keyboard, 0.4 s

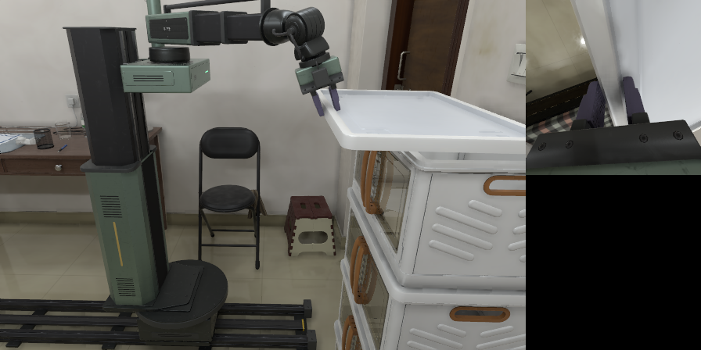R 151 159 813, 34 94 -1, 94 -34 -4, 27. Base. Camera 1344, 0 38 93, 100 0 0

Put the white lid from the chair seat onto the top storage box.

> x27 B 82 2 -0.1
